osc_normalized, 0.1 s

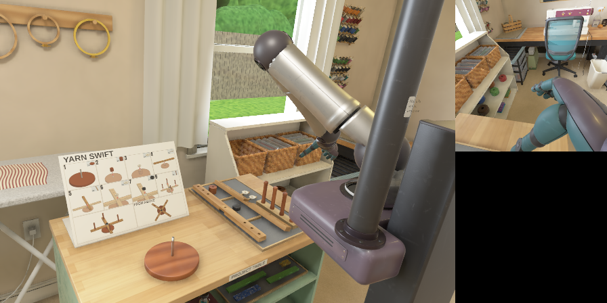R 504 -193 1071, 66 5 -75, 11 -99 3, 96, tips 15 -12 123, 21 106 124, 4 106 125, -13 107 122, -28 104 102. Camera -418 611 1479, 85 -40 -35, -40 -91 9

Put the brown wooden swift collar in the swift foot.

[0.007, 0.058, -0.014, 0.015, -0.022, 0.127, -1.00, 0.000, 0.000, 0.000, 0.000, 0.000, 0.000, 0.000, 0.000, 0.000, 0.000, 0.000, 0.000, 0.000, 0.000, 0.000]
